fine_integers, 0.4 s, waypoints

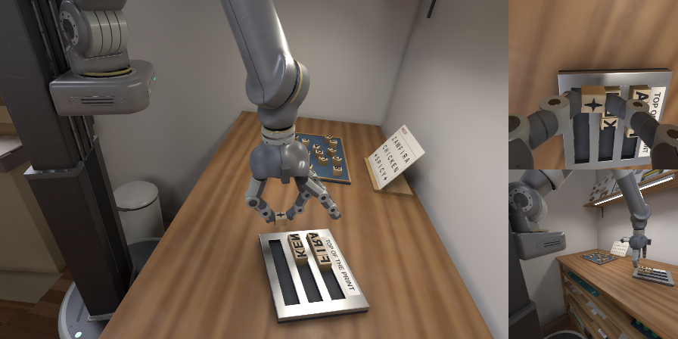R 447 -372 92, 12 -1 -99, 99 -8 12, 22, tips 0 -24 176, 30 111 168, 0 22 179, -30 110 167. Base. Camera 282 -809 484, 19 83 -53, 98 -20 5
44713,-37216,9193,22464,20662,1253,2182,0,-2352,17587,3034,11053,16765,0,2160,17858,-3034,11023,16745,0,0,0

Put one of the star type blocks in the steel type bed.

43473,-39535,7651,22084,21005,1254,728,0,-1893,17458,3034,11136,16738,0,1528,17612,-3034,11031,16737,9,0,4
